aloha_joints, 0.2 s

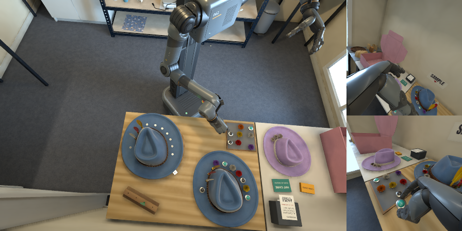R joints -3 18 -6 107 32 -63 26, 536 -222 924, -2 50 -87, 99 -12 -9, 14, tips 16 25 124, 25 67 125, 6 44 68, -13 41 61. L joints 40 73 -6 124 -101 62 -87, 499 76 1392, 20 -83 -52, -96 -27 5, 96, tips 17 13 122, 29 -106 123, 6 -107 125, -18 -107 121. Torso joints 800. Base. Camera 638 -725 1963, -30 26 -92, 59 81 4
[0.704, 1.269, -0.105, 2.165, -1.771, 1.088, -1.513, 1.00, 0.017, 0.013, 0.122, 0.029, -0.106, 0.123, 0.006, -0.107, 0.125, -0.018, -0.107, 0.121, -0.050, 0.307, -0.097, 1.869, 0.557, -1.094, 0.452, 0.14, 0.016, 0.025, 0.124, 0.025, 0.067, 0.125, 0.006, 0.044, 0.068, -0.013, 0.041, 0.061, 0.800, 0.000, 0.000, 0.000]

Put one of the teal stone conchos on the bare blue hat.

[0.703, 1.270, -0.104, 2.166, -1.771, 1.088, -1.513, 1.00, 0.017, 0.013, 0.122, 0.029, -0.106, 0.124, 0.006, -0.107, 0.125, -0.018, -0.107, 0.121, -0.144, 0.265, -0.054, 1.944, 0.444, -1.076, 0.562, 0.00, 0.017, 0.031, 0.123, 0.025, 0.062, 0.124, 0.006, 0.044, 0.069, -0.013, 0.041, 0.061, 0.800, 0.000, 0.000, 0.000]
